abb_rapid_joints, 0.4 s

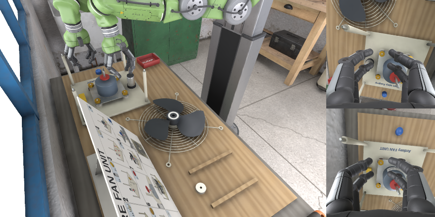R joints -6 60 11 29 126 125 -38, 702 -171 169, 0 -17 -99, -100 2 0, 34, tips 18 -25 147, 18 25 147, -18 24 146, -18 -25 147. L joints -24 38 48 13 122 135 -29, 599 4 167, -6 18 -98, 100 -1 -7, 34, tips 19 25 146, 18 -25 147, -18 -25 147, -18 25 147. Torso joints 744. Base. Camera 873 666 630, -42 -58 -69, -81 58 1
T_ROB_R: MoveAbsJ [-6.5,59.5,11.2,29.0,126.1,125.1,-38.1], vmax, fine, tool0;
T_ROB_R: g_MoveTo 34.4;
T_ROB_R: Set_thumb [18.4,-25.2,146.6];
T_ROB_R: Set_index [18.4,25.3,146.7];
T_ROB_R: Set_middle [-18.4,24.3,146.3];
T_ROB_R: Set_ring [-18.4,-25.2,146.6];
T_ROB_L: MoveAbsJ [-24.0,38.5,48.0,12.7,121.6,135.0,-29.0], vmax, fine, tool0;
T_ROB_L: g_MoveTo 33.8;
T_ROB_L: Set_thumb [18.6,25.0,146.5];
T_ROB_L: Set_index [18.4,-24.8,146.7];
T_ROB_L: Set_middle [-18.4,-24.6,146.6];
T_ROB_L: Set_ring [-18.4,24.6,146.7];
Set_torso [744.0];
Set_base [0.0,0.0,0.0];

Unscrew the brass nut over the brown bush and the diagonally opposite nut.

T_ROB_R: MoveAbsJ [-6.5,59.8,11.0,28.6,126.5,124.6,-37.7], vmax, fine, tool0;
T_ROB_R: g_MoveTo 33.8;
T_ROB_R: Set_thumb [18.4,-24.6,146.7];
T_ROB_R: Set_index [18.4,25.4,146.3];
T_ROB_R: Set_middle [-18.4,24.7,146.4];
T_ROB_R: Set_ring [-18.4,-25.5,146.4];
T_ROB_L: MoveAbsJ [-24.0,38.3,47.9,13.0,121.6,135.0,-29.0], vmax, fine, tool0;
T_ROB_L: g_MoveTo 34.0;
T_ROB_L: Set_thumb [18.6,24.9,146.8];
T_ROB_L: Set_index [18.4,-25.3,146.9];
T_ROB_L: Set_middle [-18.4,-25.5,146.9];
T_ROB_L: Set_ring [-18.4,24.6,147.0];
Set_torso [697.2];
Set_base [0.0,0.2,0.0];
